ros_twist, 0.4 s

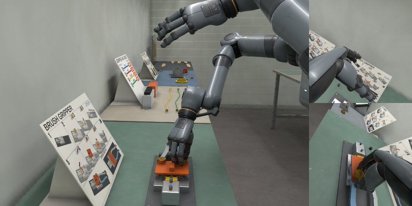R 505 -110 79, 0 -2 -100, 54 84 -2, 26, tips 17 25 123, 26 69 124, 6 67 124, -13 42 57. L 540 2 500, 49 -68 -55, -80 -60 4, 96, tips 17 13 122, 29 -106 123, 6 -107 125, -18 -107 121. Base. Camera 599 853 505, 0 -97 -23, -100 0 0

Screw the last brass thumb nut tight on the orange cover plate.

right_twist: {linear: {x: 0.001, y: 0.000, z: 0.002}, angular: {x: 0.01, y: 0.01, z: 1.03}}
right_gripper: {position: 0.025}
right_thumb: {thumb_x: 0.000, thumb_y: 0.000, thumb_z: 0.000}
right_index: {index_x: 0.000, index_y: -0.002, index_z: -0.001}
right_middle: {middle_x: 0.000, middle_y: 0.000, middle_z: 0.000}
right_ring: {ring_x: 0.000, ring_y: 0.000, ring_z: 0.000}
left_twist: {linear: {x: 0.000, y: 0.000, z: 0.000}, angular: {x: 0.00, y: 0.00, z: 0.00}}
left_gripper: {position: 0.096}
left_thumb: {thumb_x: 0.000, thumb_y: 0.000, thumb_z: 0.000}
left_index: {index_x: 0.000, index_y: 0.000, index_z: 0.000}
left_middle: {middle_x: 0.000, middle_y: 0.000, middle_z: 0.000}
left_ring: {ring_x: 0.000, ring_y: 0.000, ring_z: 0.000}
cmd_vel: {linear: {x: 0.000, y: 0.000}, angular: {z: 0.000}}
